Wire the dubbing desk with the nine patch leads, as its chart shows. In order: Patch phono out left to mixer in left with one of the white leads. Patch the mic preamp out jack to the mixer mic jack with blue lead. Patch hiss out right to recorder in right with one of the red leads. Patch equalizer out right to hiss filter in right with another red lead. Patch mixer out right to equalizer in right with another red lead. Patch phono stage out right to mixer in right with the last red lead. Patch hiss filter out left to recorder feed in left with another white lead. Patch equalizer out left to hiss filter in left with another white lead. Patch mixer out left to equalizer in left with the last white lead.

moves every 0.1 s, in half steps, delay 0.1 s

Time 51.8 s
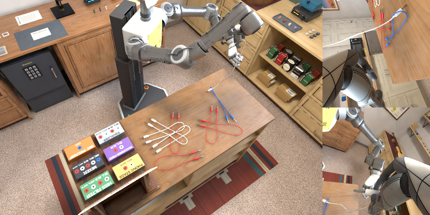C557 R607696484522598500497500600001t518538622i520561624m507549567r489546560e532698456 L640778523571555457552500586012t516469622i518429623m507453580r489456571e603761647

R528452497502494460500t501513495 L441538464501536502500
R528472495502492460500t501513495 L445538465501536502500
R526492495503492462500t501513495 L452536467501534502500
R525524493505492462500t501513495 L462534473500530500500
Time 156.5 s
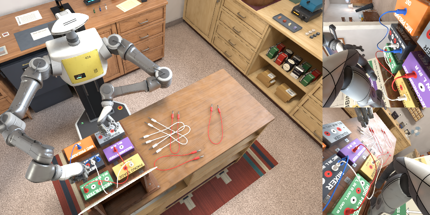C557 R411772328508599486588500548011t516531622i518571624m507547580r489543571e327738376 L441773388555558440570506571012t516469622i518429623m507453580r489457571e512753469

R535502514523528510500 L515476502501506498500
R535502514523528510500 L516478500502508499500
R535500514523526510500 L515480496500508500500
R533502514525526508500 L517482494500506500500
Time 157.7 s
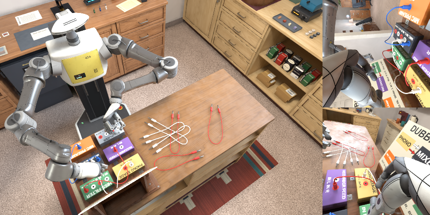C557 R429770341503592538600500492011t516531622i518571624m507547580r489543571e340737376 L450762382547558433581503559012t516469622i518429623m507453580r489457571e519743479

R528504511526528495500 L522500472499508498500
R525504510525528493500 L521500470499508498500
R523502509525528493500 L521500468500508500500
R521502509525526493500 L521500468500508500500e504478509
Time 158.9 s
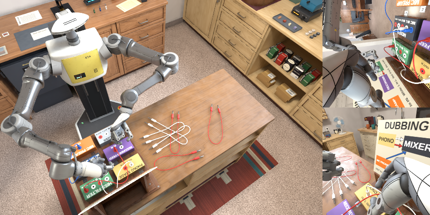C557 R439770346529574560590500457011t516531622i518571624m507547580r489543571e332742376 L460760367538556426589500546012t516469622i518429623m507453580r489457571e520737480

hold
L501504498
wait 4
L499504498
hold
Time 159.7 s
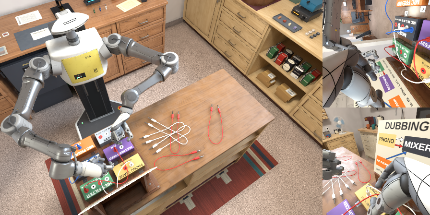C557 R439769347529574560590500457011t516531622i518571624m507547580r489543571e332742376 L460759367537556426589500545012t516469622i518429623m507453580r489457571e520737480

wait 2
B500502502
B501510508
B502521516
B503533524
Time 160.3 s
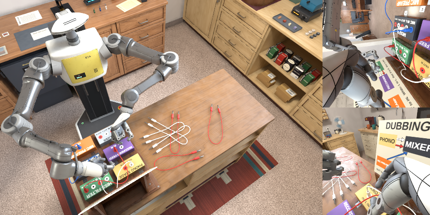C557 R442769348529574561591499458011t516531622i518571624m507547580r489543571e339742376 L463759369539556427588500547012t516469622i518429623m507453580r489457571e524737484

B503543533
B503551540
B503559546
B504565550
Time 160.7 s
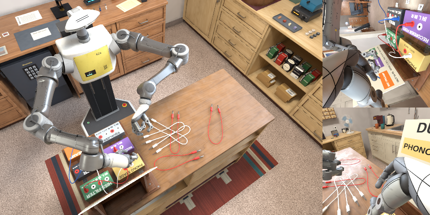C557 R477770364522574563595500467011t516531622i518571624m507547580r489543571e373742382 L495760387546556431583500555012t516469622i518429623m507453580r489457571e545737510

B504569553
B504570555
B503570555
B503569553
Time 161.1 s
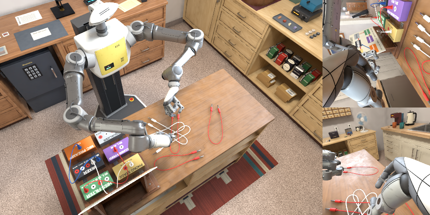C557 R525770394512574566598500482011t516531622i518571624m507547580r489543571e420742396 L540760419555556439574500567012t516469622i518429623m507453580r489457571e570737549

B503564549
R499502496 B504558546
B503551541
B503542533
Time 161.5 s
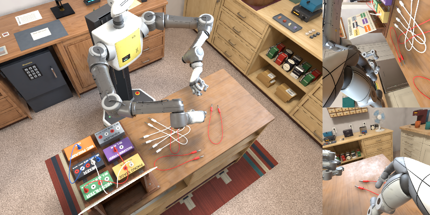C557 R564769428503575567600500496011t516531622i518571624m507547580r489543571e458742414 L575759455563556447564501577012t516469622i518429623m507453580r489457571e587737586

B502532525
B502521516
B501509507
L498502492
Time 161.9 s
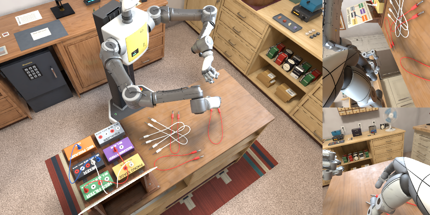C557 R580769445498575567600500503011t516531622i518571624m507547580r489543571e472742423 L590759473567556451559501581012t516469622i518429623m507453580r489457571e592737600

hold
hold
hold
hold
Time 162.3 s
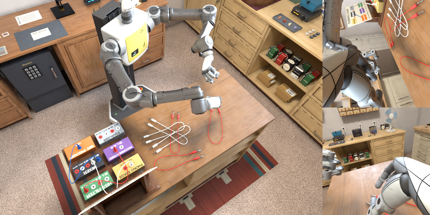C557 R579769444499574567600500502011t516531622i518571624m507547580r489543571e472742422 L589759472567556451559500581012t516469622i518429623m507453580r489457571e592737600

hold
hold
hold
R510526497500504500500 L509514512
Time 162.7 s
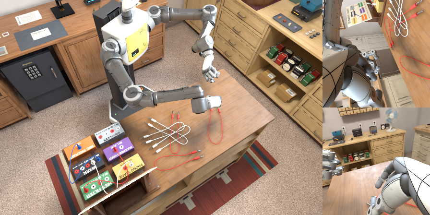C557 R580769445499574567600500502011t516531622i518571624m507547580r489543571e472742423 L589759472567556451559500581012t516469622i518429623m507453580r489457571e592737600

R516550498500510500500 L517528527
R522574496501512502500 L525540541
R528582495500514500500 L527544547500502500500
R530588494500514500500e496532499 L528548551
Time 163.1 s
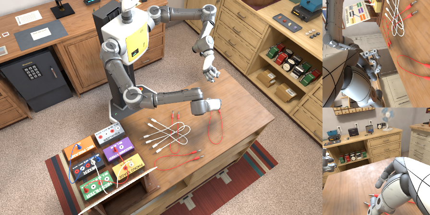C557 R583780444502574567600500496011t516531622i518571624m507547580r489543571e472748423 L592764479567556451559500581012t516469622i518429623m507453580r489457571e592740608

R528588495500514500500e494528500 L528548551
R527590493500514500500e494528502 L528548551
R527588493500514500500 L529546548500502500500
R523570494500512500500 L524536537
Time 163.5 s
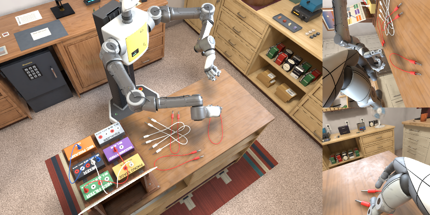C557 R588797444509574567599500487011t516531622i518571624m507547580r489543571e475756425 L598774489566556451560500580012t516469622i518429623m507453580r489457571e590745620

R517550494498510499500 L517528527
R509528496 L507516513
R505514495500502500500
R503504495
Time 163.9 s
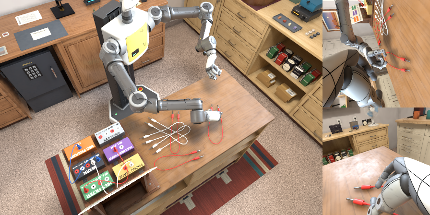C557 R591806443513575565598500481011t516531622i518571624m507547580r489543571e475760426 L600778495566556450560501580012t516469622i518429623m507453580r489457571e590746624

hold
R504506499
R508518514
R510532530500502500500
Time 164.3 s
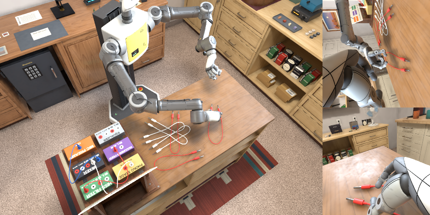C557 R591806444513574566598500481011t516531622i518571624m507547580r489543571e476760427 L600778494566556450560500580012t516469622i518429623m507453580r489457571e590746624

R512540540
R512544540
R510550539
R509554533e498508501
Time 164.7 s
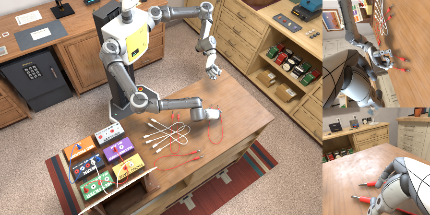C557 R593813453513574566598500480011t516531622i518571624m507547580r489543571e477764428 L600778495566556450560500580012t516469622i518429623m507453580r489457571e590746624

R507544519
R505530505
hold
hold
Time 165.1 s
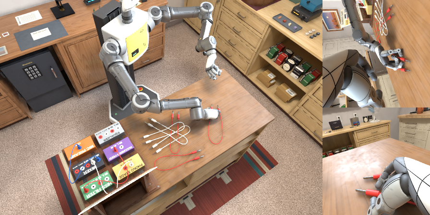C557 R593821457513574566598500480011t517531622i518571624m507547580r489543571e478766430 L600778495566556450560500580012t516469622i518429623m507453580r489457571e590746624

R505508495t500499500
hold
hold
hold
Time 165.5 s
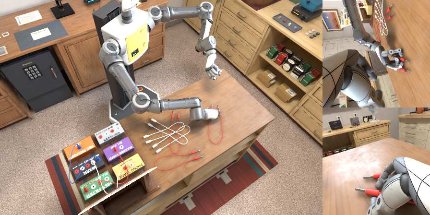C557 R593821457513574566598500480011t516531622i518571624m507547580r489543571e478766430 L600778495566556450560500580012t516469622i518429623m507453580r489457571e590746624

hold
Rt500501501i500498500
Rt500504501i500495500
hold
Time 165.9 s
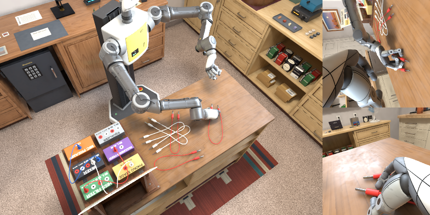C557 R593821457513574566598500480010t517532622i518568624m507547580r489543571e478766430 L600778495566556450560500580012t516469622i518429623m507453580r489457571e590746624

Rt501505500i501495500 L503504497
Rt501505500i501495500
Rt501505500i501495500
Rt500501500i500497500
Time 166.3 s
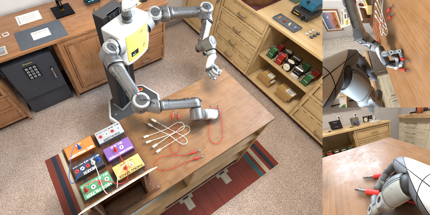C557 R593821457513574566598500480002t517536622i519563624m507547580r489543571e478766430 L600778495566556450560500580012t516469622i518429623m507453580r489457571e590746624

Rt500504499i500495498
Rt501508498i501491496m500500497r500500497
Rt501512496i502488494
R503498495t501511496m500500496r500500497
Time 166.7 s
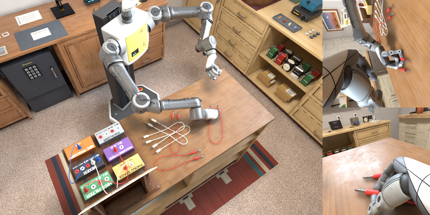C557 R593821457513574566598500480001t517537622i519562624m507547577r489543569e478766430 L600778495566556450560500580012t516469622i518429623m507453580r489457571e590746624

R503474497t501511496m500500497r500500497
R506442498498500501500t501509498i502492496m500500497r500500497
R504416501496498501500t500505499i501495498m500500497r500500497
R505402503492496502500m500500497r500501497e490418478
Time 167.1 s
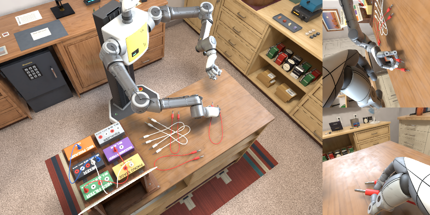C557 R594810457513575565598500481001t517537622i519562624m507547573r489543565e477760428 L601778494566556450560500580012t516469622i518429623m507453580r489457571e590746624

R508396506486492502500t501506498i501493497m500500497r500501497e496412485
R508398508480488503500t500508497i501492496m500500497e500408492
R511396512478486504500t501509497i502491495m500501498r500501498e508410500 L501502496502498499500e498498509
R509396512476486504500t501510497i502490495m500501498e510410506 L498500492e499496498
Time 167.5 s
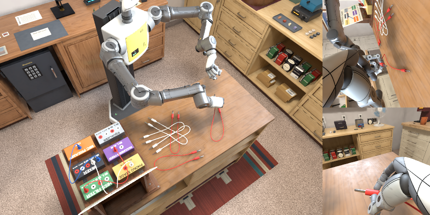C557 R594789459507583555599500487001t518537622i519562624m507547569r489545562e480743427 L600778494566556450560500580012t516469622i518429623m507453580r489457571e590746624

R510398514472484503500t501511496i502489494r500501499e511412512 L495500487500496500500e500500494
R510398514469484502500t501511496m500501499r500502499e515414517 L492500484500496500500e499506490
R512398515469482502500t501510497i502490495e512412522 L489502480500494500500e505512486
R511400518469482502500t500507498i501493497m500501499 L485506475500494500500
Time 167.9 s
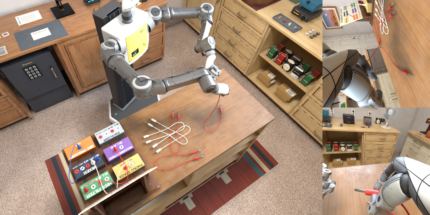C557 R596767462501593538600500499001t518538622i519562624m507548568r489547560e484727431 L599777492568556453557500582012t516469622i518429623m507453580r489457571e590748620

R511404518469482500500t500505499i500495498 L482512472500492500500
R511408518467482498500t500505499m500500501r500499501 L481514468500492500500
R510410516468482496500 L478516464500492500500
R511410518468482496500 L478520462500490500500
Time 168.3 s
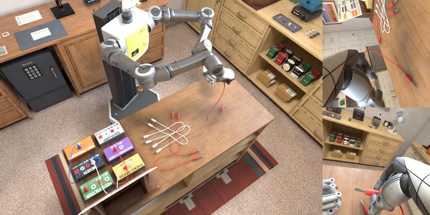C557 R597748465498599515599500512002t517537623i519562624m507549568r489546561e489714439 L595779486570556456553500585012t516469622i518429623m507453580r489457571e591753612

R510412516468482496500e506428538 L477524460500490500500
R509412518467482494500e501428537 L477526460499490498500
R508408516469484493500e499432537 L476528463502492499500
R508404516469484492500e500436539 L476528465502492499500
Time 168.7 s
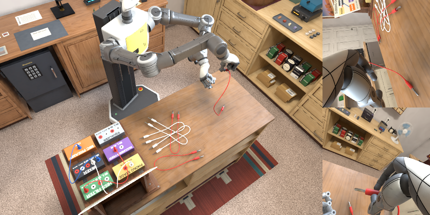C557 R599729468502600493597500524002t517537623i519562624m507549569r489546561e493702448 L590784479573556462547500589012t516469622i518429623m507453580r489457571e590760602

R508402516469482492500e498436542 L481528468500492500500
R508400514471484491500e496438542 L485528473500492500500
R507398511475486492500e495440545 L489526480500494500500
R506406509482488492500e495448545 L492522486500496500500
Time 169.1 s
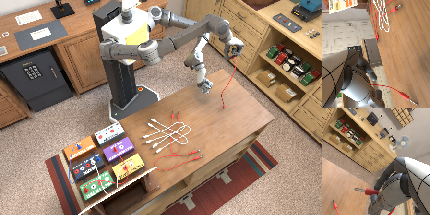C557 R600707471510596473594500535002t517537623i519562624m507549569r489546561e494691458 L586789474575556466542499591012t516469622i518429623m507453580r489457571e588766594

R505426505t500505498i501494497m500500501 L495516489
R504452501496498499500t500507498i501493497 L498510492500498500500
R505478497t500505498i501495497
R505494497t500505498
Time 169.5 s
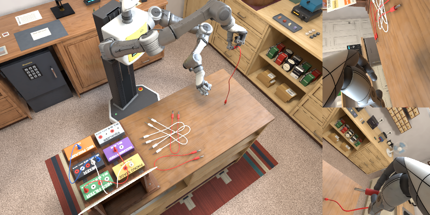C557 R600696472512594469593500538002t517537622i519562624m507549569r489546561e496686466 L586790473576556467540500592012t516469622i518429623m507453580r489457571e588768592

Rt500505498
Rt500505499 L501504498
hold
hold
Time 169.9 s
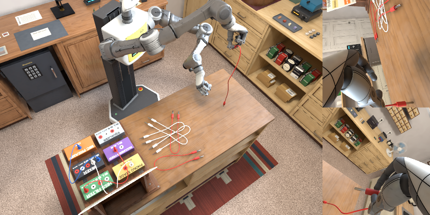C557 R600696472512594469593500538002t517537622i519562624m507549569r489546561e496686466 L586790473576556467540500592012t516469622i518429623m507453580r489457571e588768593

R503502495
hold
R503500495
hold
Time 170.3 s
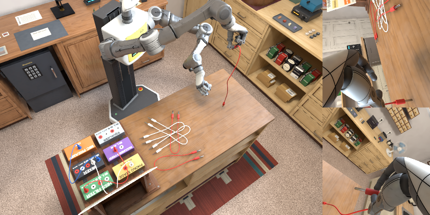C557 R600696472512594469593500538002t517537623i519562624m507549569r489546561e496686466 L586790473576556467540500592012t516469622i518429623m507453580r489457571e588768593

hold
hold
Rt500505498
R505502495 L507508494501502498500
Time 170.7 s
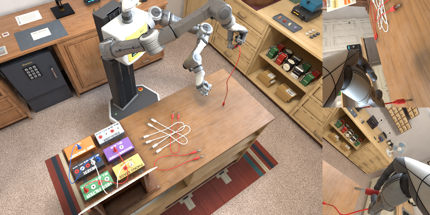C557 R600695472512594469593500538002t517537622i519562624m507549569r489546561e496686466 L586790473576556467540500592012t516469622i518429623m507453580r489457571e588768593

L532526488503504495500
L557544479507508494500
L570554476508510492500
L570554474508512492500
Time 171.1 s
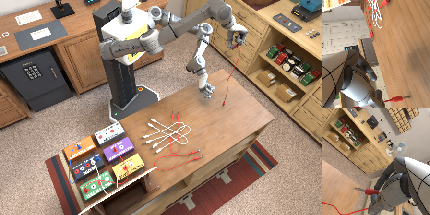C557 R600695472512594469593500538002t517537622i519562624m507549569r489546561e497686466 L595797470577554465544494589012t516469622i518429623m507453580r489457571e588768592

L570556474508512492500
L568550474506510492500
Rt500505498i501495498 L558540477503506495500
Rt500505498 L548528477
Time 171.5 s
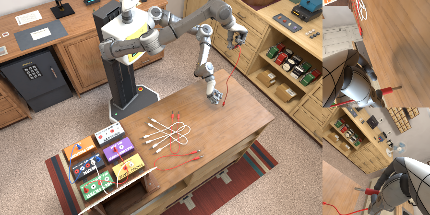C557 R600695472512594469593500538002t517537622i519562624m507549569r489546561e496686466 L608806465577552463550488586012t516469622i518429623m507453580r489457571e587769589

Rt500505498 L536518480
Rt500505499 L527512485
Rt500505499 L514508490
Rt500505499
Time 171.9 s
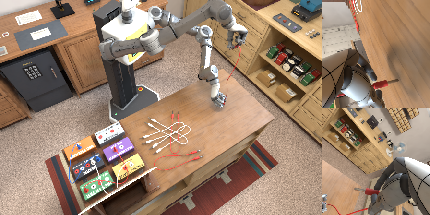C557 R600695472512594469593500538002t517537622i519563624m507549569r489546561e496686466 L614809462577552462550488586012t516469622i518429623m507453580r489457571e586769586

Rt500505498
Rt500505498
Rt500505498 Lt500498500i500502500
Rt500505499 Lt501495500i501505500
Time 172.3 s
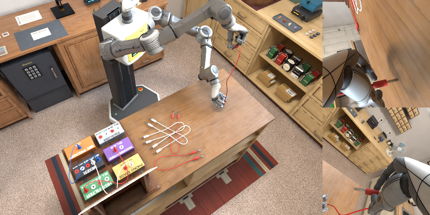C557 R600695472512594469593500538002t518537622i519563624m507549569r489546561e496686466 L614809462577551462550488586012t516469622i518430624m507453580r489457571e586769586

Rt500505499
Rt500505499 Lt501495500i500505500
Rt500505498 Lt501495500i500505500
Rt500505498 Lt501495500i500505500
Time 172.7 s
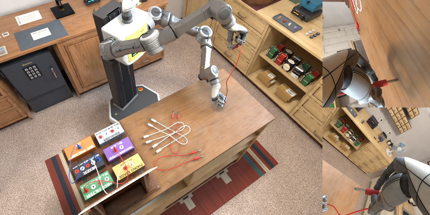C557 R600695472512594469593500538002t517537622i519563624m507549569r489546561e496686466 L614809462577551462550488586003t517463622i519435624m507453580r489457571e586769586

Rt500505498 Lt500498499i500502499
Rt500505499 Lt500495498i501506497m500500498r500500498
Rt500505499 Lt501491496i502510494m500500496r500500497
Rt500505499 Lt501490496r500500497
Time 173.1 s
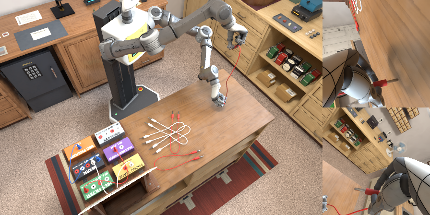C557 R600695472512594469593500538002t517537622i519563624m507549569r489546561e496686466 L614809462577551462550488586001t518462622i519437623m507453578r489457569e586769586

R500504494500498500500t500505498 L499496496t501489497i502510496m500500497r500500497
R494516485495492497500t500505498 L494474500t501490497m500500497r500500497e510470514
R485530473493484496500t500505498 L485448504498500501500t501490497m500500497r500500497e515454519
R474548457490474494500t499505499 L473430507499498502500t501490496m500500497r500499497e516448521
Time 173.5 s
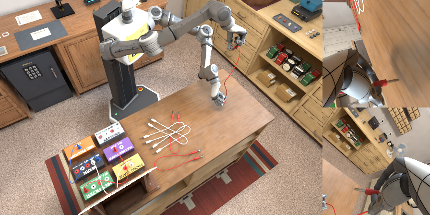C557 R599698470515593467590500543002t518537622i519563624m507549569r489546561e493688460 L612803463577551462550489586000t518461622i519437624m507453574r489457565e588765587

R465562445488468493500t499506499i501494498 L463426510499494504500t501490496m500500497r500499497
R461572436485466491500t499507498i501493497m500500499 L459428511499490502500
R458578434487468491500t499508497i501492496 L456436513499488502500t501490497m500500497r500499498
R458580432489468490500t500509497i502491496m500500499r500501499e417548410 L456444513499486504500
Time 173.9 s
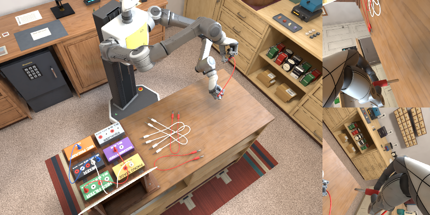C557 R591711458529588462579500562001t518538622i519562624m507549569r489546561e481697440 L604788466578552466545491589000t518461622i519437624m507453570r489455562e590757589

R456580433489468490500t500510496i502490495m500500499e413548419 L456450515499486504500
R456580433489468488500t500511496i502489495e417552428 L456454515499486502500t501490497m500499498r500499499
R458580434491470488500t500511496e419556436 L456458513499486502500
R460580434493470489500t500510497e420556444 L456462513499486504500
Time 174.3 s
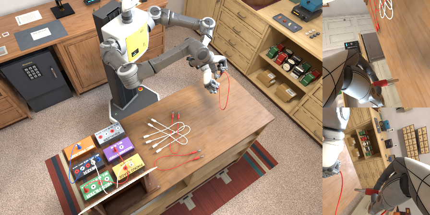C557 R582727445545581463563500578001t518538622i519562624m507549568r489547560e466709425 L594778470580554473536493593001t518461622i519437624m507452568r489454561e590753588

R458580432493470489500t500510497 L456464513499484504500
R458580432493470487500t500509497i502490496 L456468515499484504500
R458580434493470487500t499508497i501491496 L456468515499484502500
R460580432493468487500t499507497i501492496 L455468516499484502500t501490497i502511495r500499499
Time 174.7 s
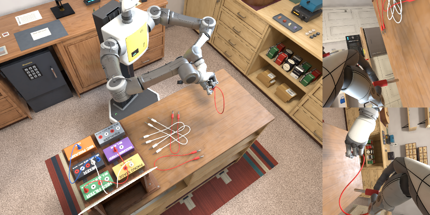C557 R573742432559575470545500589001t518538622i519562624m507549568r489547560e452723417 L585770474581556481526495596001t518461622i519437624m507452568r489454561e590749585

R460580434494468485500t499508497i501491495 L456470515499484502500t501490497
R460580434496468485500t499508497i501492496e439558481 L456472515499484504500t501490496e496468468
R460578434496468485500t500509497i502492496e447558487 L458472515497484505500t501489496
R464572439496466485500t500510497i502491496e457554493 L460472514497482503500
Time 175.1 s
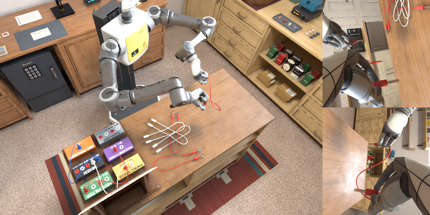C557 R565758419573566483523499597001t518537622i519562624m507549568r489547560e443737413 L575763478581557488516498599001t518461622i520437624m507452568r489453560e589745579

R469566444496468485500t500509497 L466476513499484502500
R479548458497474488500t499510497 L475480508499486502500
R487536474498482492500t500511497i502489495 L487492507499490502500
Rt500511497 L497494503
